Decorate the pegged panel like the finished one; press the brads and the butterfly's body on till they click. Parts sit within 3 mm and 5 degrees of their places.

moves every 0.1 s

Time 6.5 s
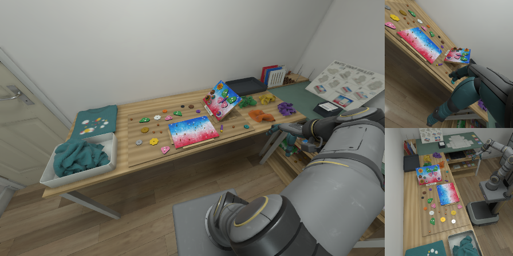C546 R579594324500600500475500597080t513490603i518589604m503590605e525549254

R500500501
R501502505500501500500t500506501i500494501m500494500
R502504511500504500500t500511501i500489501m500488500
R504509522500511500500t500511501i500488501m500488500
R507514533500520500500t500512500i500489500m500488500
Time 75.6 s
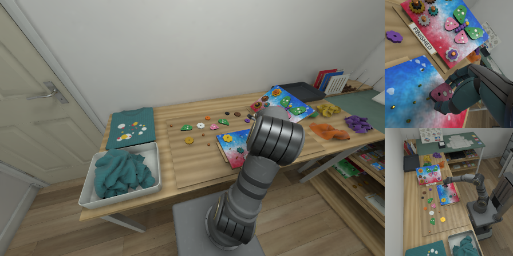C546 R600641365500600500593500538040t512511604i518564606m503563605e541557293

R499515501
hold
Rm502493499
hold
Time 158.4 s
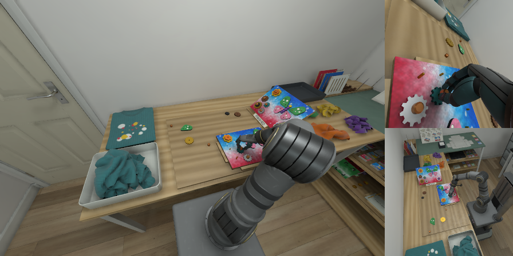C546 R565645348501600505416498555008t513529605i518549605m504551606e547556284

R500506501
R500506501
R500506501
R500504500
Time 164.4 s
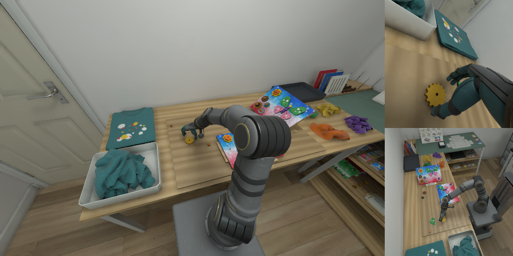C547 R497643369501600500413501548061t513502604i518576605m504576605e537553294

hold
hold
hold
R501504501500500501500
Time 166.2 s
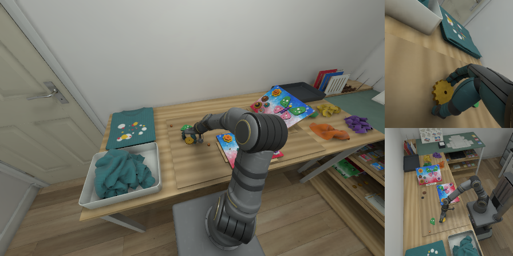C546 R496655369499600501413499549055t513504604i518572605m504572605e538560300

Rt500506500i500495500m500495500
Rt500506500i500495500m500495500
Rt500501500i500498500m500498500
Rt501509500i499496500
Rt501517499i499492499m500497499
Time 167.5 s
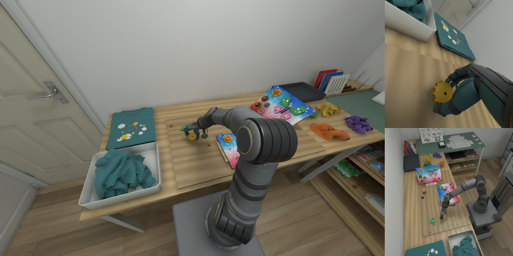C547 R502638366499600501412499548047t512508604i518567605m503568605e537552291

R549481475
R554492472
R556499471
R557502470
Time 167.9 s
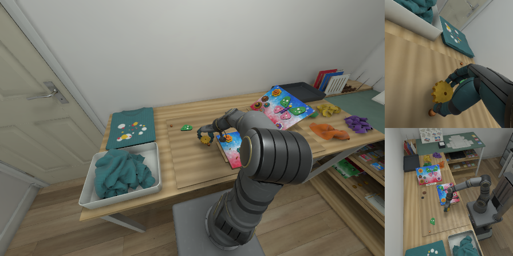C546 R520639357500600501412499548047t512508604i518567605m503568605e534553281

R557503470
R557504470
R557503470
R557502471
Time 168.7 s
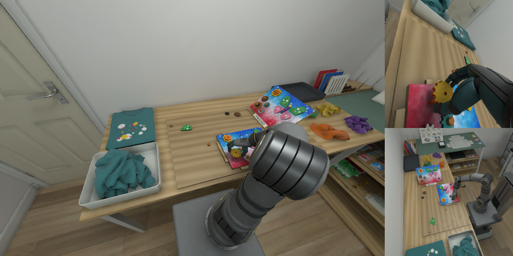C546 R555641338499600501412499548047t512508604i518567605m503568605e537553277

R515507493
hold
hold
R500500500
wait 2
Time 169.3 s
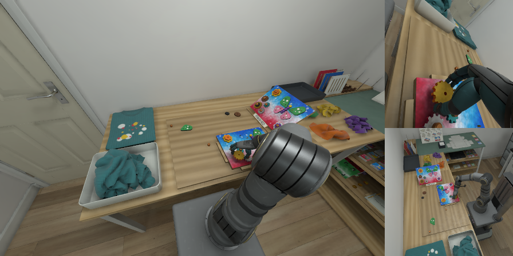C546 R558642336500600500412500548047t512508604i518567605m503568605e539553278

R499502501
R498504501500501500500
R498506501
R498506501500502500500
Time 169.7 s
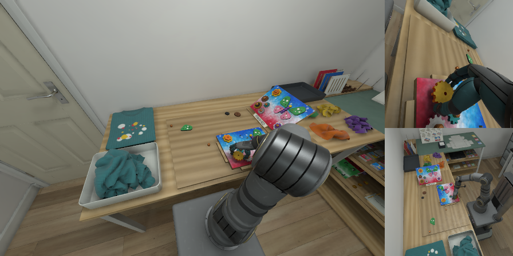C546 R557644336500600500413499549047t512508604i518567605m503568605e539553278

R498506501
R499506501
R499506500
R500507500
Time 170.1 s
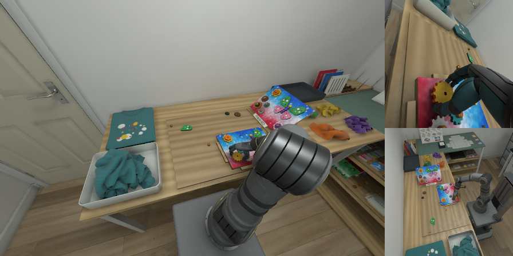C546 R557646336500600500413500550047t512508604i518567605m503568605e539553278

R500507500
R500507501
R500506501
R500506501
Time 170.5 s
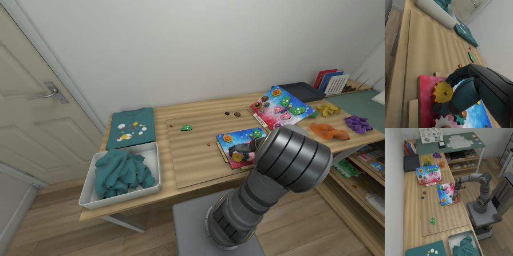C546 R557648336500600500413500550047t512508604i518567605m503568605e541554279

R500506501
R500506500
hold
hold
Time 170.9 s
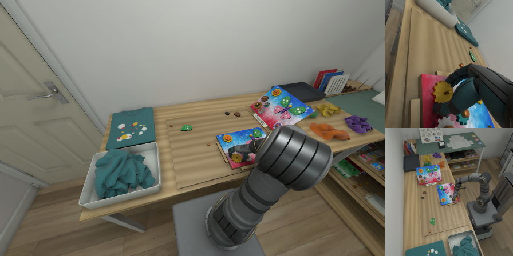C546 R557650336500600501413499550047t512508604i518567605m503568605e541554280

hold
R500501501t501511499i499493499m501496499
Rt500499500i500499500m500499500
Ri500501500m500501500
Rt500499500i500502500m500502500
R500499500t500499500i500503500m500503500
R500495500t500498500i500503500m500504500
R500488501t500497500i500505500m500505500
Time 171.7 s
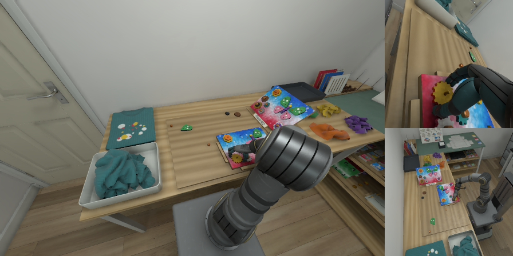C546 R557649336500600500413499550055t512504604i518571605m503572605e541554280

R500483501t500499500
R500485501t500501500m500502500
R500492500
hold
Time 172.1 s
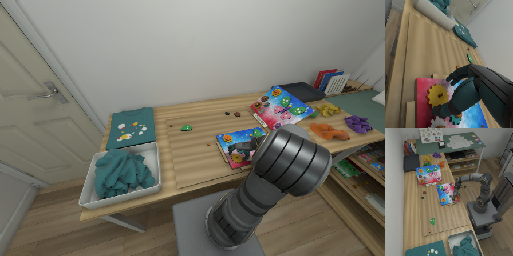C546 R557645336500600500413500550058t512504604i518574605m503574605e539553278

Ri499500500
hold
R500499501t500504500i500497500m500497500
R499493502t501509500i500491500m500492500
R495487504t500513500i500488500m500488500
R484480512t500512500i500488500m500488500
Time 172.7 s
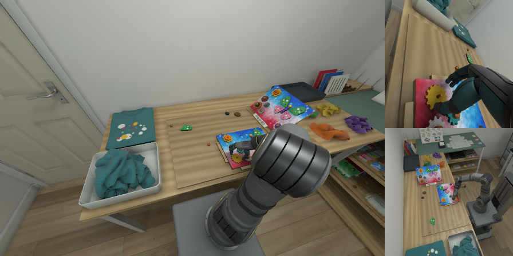C546 R556643337500600500413500550042t513512604i518566605m503567605e538553277

R471477520t500510500i500495500m500490500
R459481529t500503500i500495500m500495500
R451487534t500503500i500496500m500497500
R447494537t500501500i500498500m500499500
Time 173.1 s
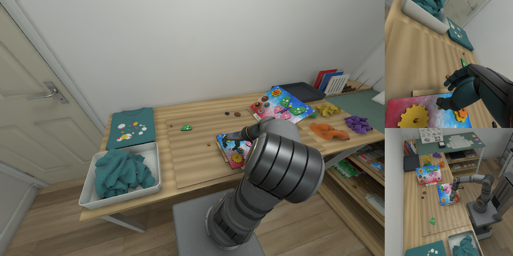C546 R544637345500600500413500550025t513520604i518558605m503558605e534553276

R446498538t501507499i500495499m500497500
R446501538500501500500t500501500i500499500m500499500
R446502538500502500500t500507498i500495499m500497499
R445503538500504501500t500499500i500501500m500501500
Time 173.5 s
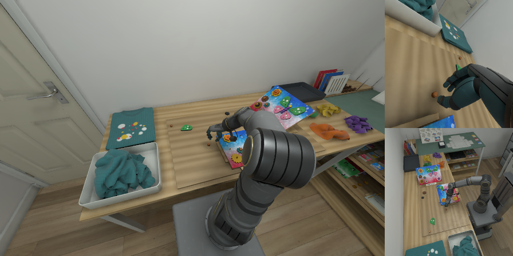C546 R528636357500600499414501550020t513523604i518555605m503556605e534553281

R445504538501505501500i500502500
R445504538501506501500e506507528
R446504537501506500500
R446504538501507500500
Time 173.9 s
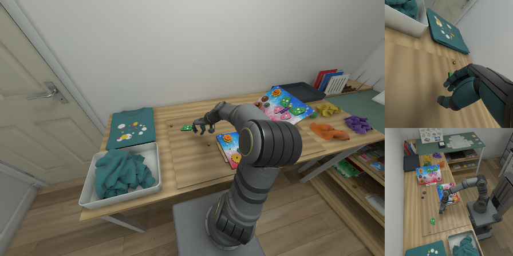C546 R509638370500600499417500555021t513523604i518556605m503557605e536556290

R446504538501507500500
R446504538501507501500
R446505538501507501500
R446507538501507500500
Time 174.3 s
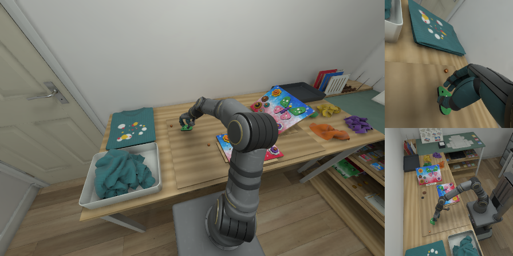C546 R488639384500600499422500562021t513523604i518557605m503557605e533561302

R447509538500507500500
R450513536500507500500
R455518533501507500500
R466520525501506500500
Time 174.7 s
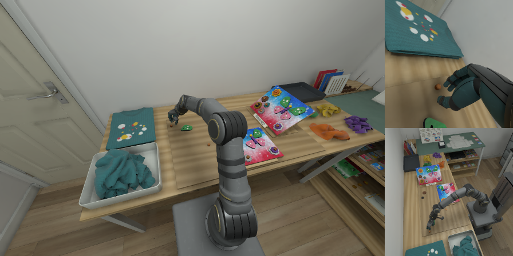C547 R471639396500600499427501568021t513523604i518557605m503557605e524566314

R479519516
R491513508501502500500
R498507504
hold
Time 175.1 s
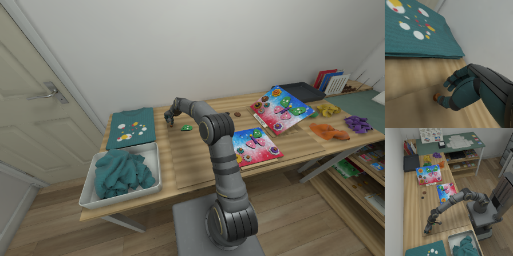C547 R465644400500600500429500570021t513523604i518557605m503557605e519571317

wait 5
R501499500
hold
hold
R501503499
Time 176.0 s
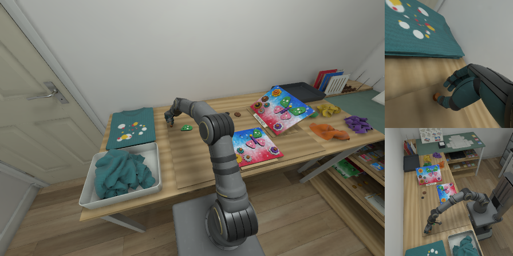C547 R466644400500600500429500570021t513523604i518557605m503557605e519571318

R502507499
R502511499
R502512500
R501512500
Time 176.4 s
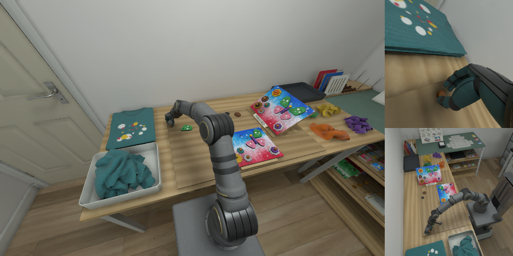C547 R466648400500600500429500570021t513523604i518557605m503557605e519572318

R501510500
R500507500
R500504500
hold
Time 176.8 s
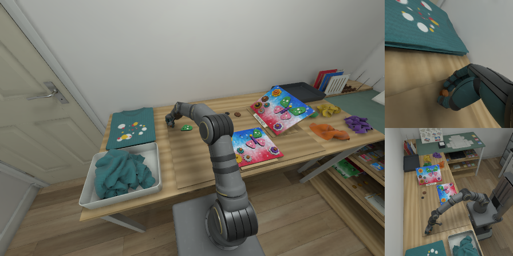C547 R466650400500600500429500570021t513523604i518557605m503557605e519573319

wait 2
Rt500502500i500498500m500497500
Rt500504500i500496500m500495500
Rm500495500
Rt500503500i500496500m500495500
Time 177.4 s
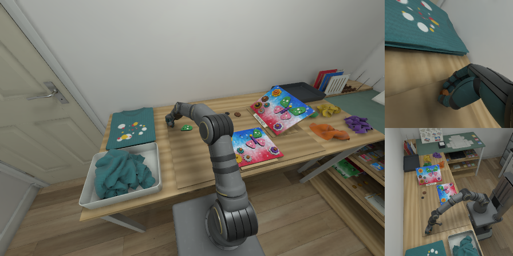C547 R466650400500600500429500570015t513526604i518554605m503553605e519573319

Rt500503500i500496500m500495500
Ri500496500m500495500
Rt499498500i500496500m500500499
Ri500495500m500501499
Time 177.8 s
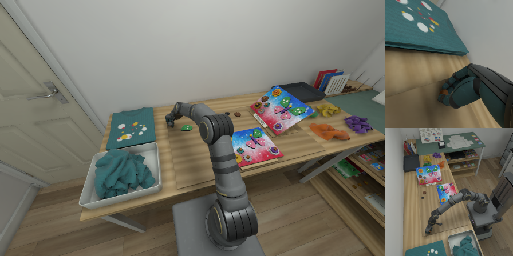C547 R466650400500600500429500570011t513526604i518550605m503549606e519573319

Rt500503499i500499499m500498499
Rt501510498i500498499m500496499
R501498500
R501492500t501507498
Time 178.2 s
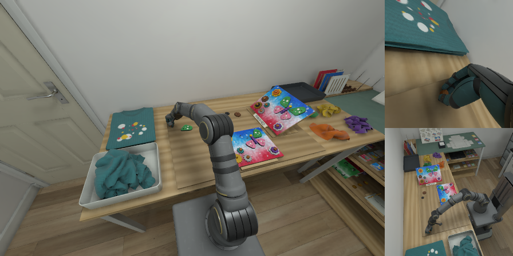C547 R466650400500600500429500570009t513527604i518549605m503549605e519573319

R503483499500501500500i499497499m501496499
R511469497500505500500t500507498i499495498m501495498
R522459493500509500500
R538461487500513500500
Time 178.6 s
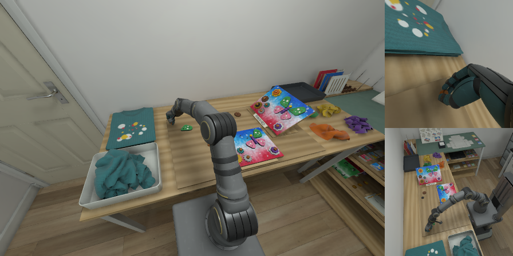C547 R469641399500600500433500574009t514527604i517548605m504549605e520568315

R551471482500515500500i500497499
R561484479499512500500
R564493478499508500500t500510497i500496498m500495498
R566499477t500511497i500495498
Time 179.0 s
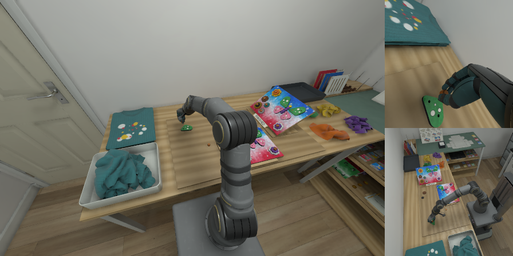C547 R488634392499600500444499583009t514527604i518548605m504549605e528558303

R566502477500502499500m500494498
R566503477t500511497
R566503477
R566502477
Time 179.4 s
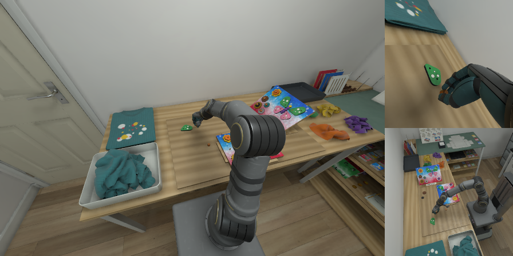C546 R510639385500600501446499584008t514528604i518548605m503549606e534557294

R565501477t500509497i499496499
R565501478t500510497i499495499
R565501478t499507498i500497499m500495497
R564502478
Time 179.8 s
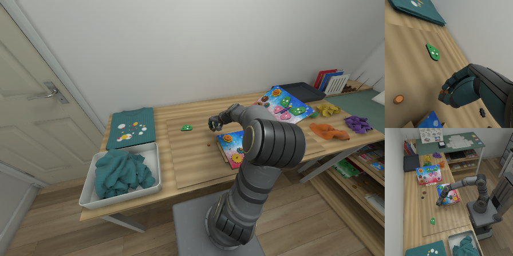C546 R533639377500600501446499584008t514528604i518548605m503549606e538555288

R560503479
R548506483m501495498
R534508489
R519506494
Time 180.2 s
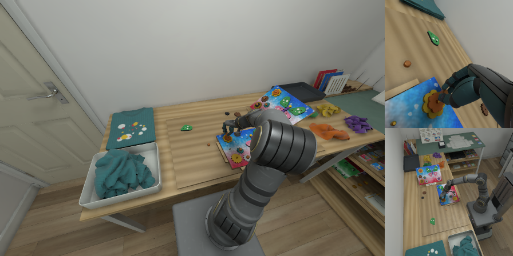C546 R550641370500600501446499584008t514528604i518548605m503549605e541556287

R508503498
hold
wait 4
R499500501
hold
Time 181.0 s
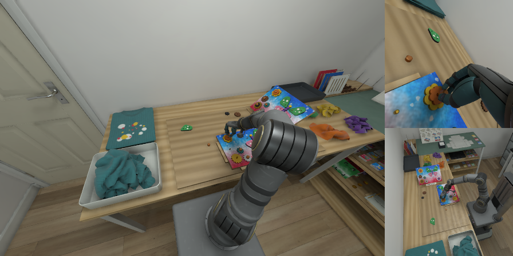C546 R552642370500600500446500584008t514528604i518548605m503549605e542556287

hold
hold
R500501500
R499502500502500497500
R498504499504500495500
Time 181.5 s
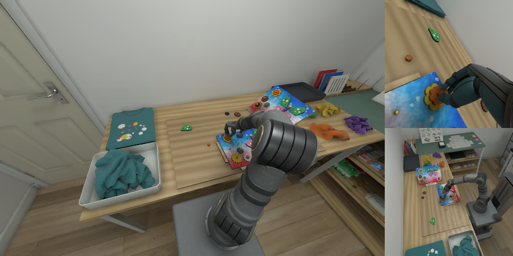C546 R552642370502600501446500584008t514528604i518548605m503549605e542556287

R498504499504500495500
R499505500
R500505501
R500506501
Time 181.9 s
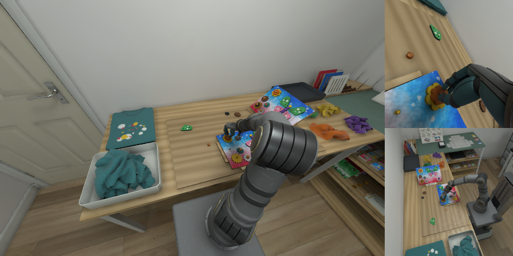C546 R552644369505600504446499584008t514528604i518548605m503549605e541555286

R500505500
R500505500m500494497
hold
hold
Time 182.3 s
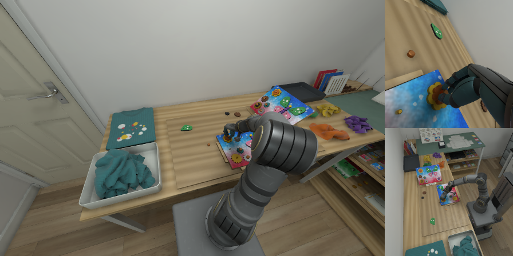C546 R552646369505600504446499584008t514528604i518548605m503549605e542556287

hold
Rt499506498i499498499m501495498
Rt500502500i500499500m500498500
R500499501t500499500i500501500m500501500
R500498501t500499500i500501500m500501500
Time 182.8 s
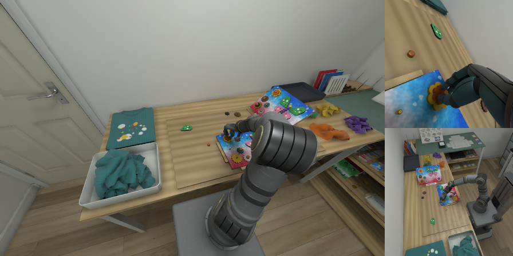C546 R552646369505600504446499584010t514526605i518549605m503549606e542556287

R500497501t500498500i500502500m500502500
R500496500497500503500t500498500i500503500m500503500
R501494501495500505500t500496500i500505500m500506500
R501494501496500505500t500497500i500505501
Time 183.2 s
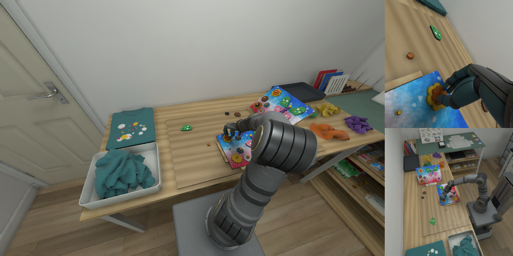C546 R552644369503600502446500584016t513524605i518552605m503553605e542556287

R500494502
R499494502t499500500i500502500
R499495504
R498497505
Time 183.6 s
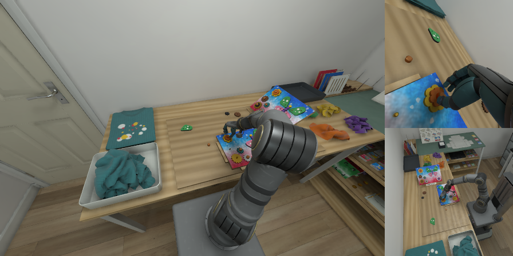C546 R552643370500600500446500584021t513522605i518556605m503556606e542556287

R498498506
R498499507
R498499507
R498500507
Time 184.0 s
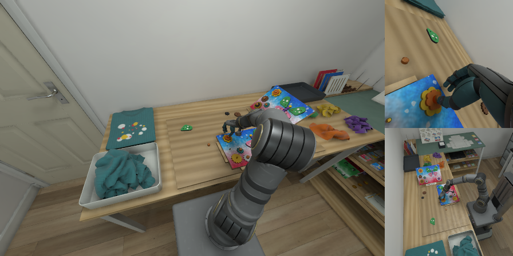C546 R551642372500600500446500584021t513522605i518556605m503557606e543556289

R498501507
R498502506
R498503504
R499504502
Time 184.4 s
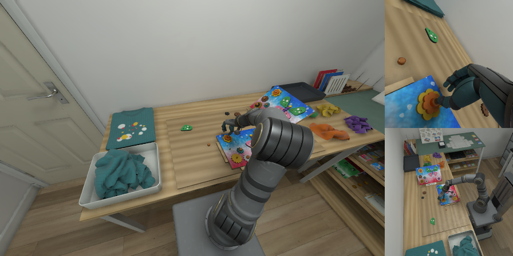C546 R550642374500600500446500584021t513522605i518556605m503557606e543557290

R500506501
R500507500
R500508500
R500510501t500499500
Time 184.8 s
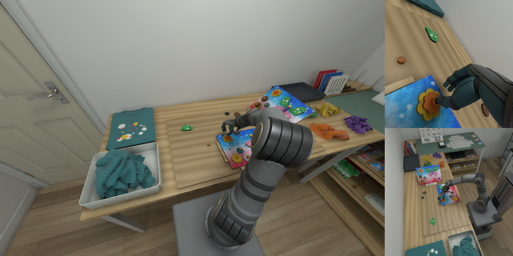C546 R550643375500600500446500584021t513523604i518556605m503557606e543557291

R500512501
R500514501
R500516500t499498501
R499518501
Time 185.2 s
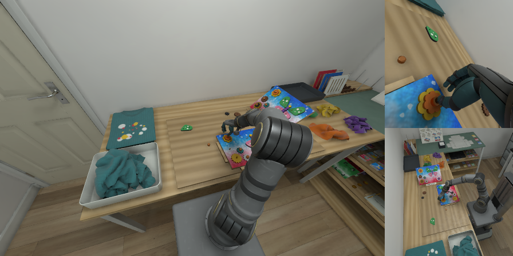C546 R551639375501600500446500584020t513523603i518556605m503557606e545553292

R500501502t499497501
Rt499497502
Rt499496502
hold
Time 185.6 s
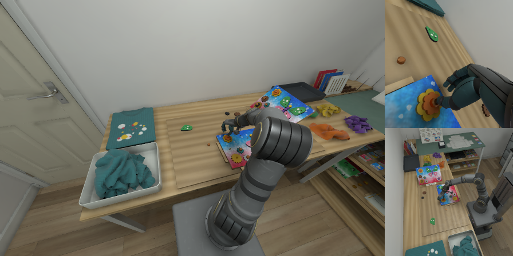C546 R550643375501600499446501584022t513522604i518556605m503557606e543557291

hold
hold
R500500499t498495500i500504500m500503500
R500496499t498488500i500509500m500509500
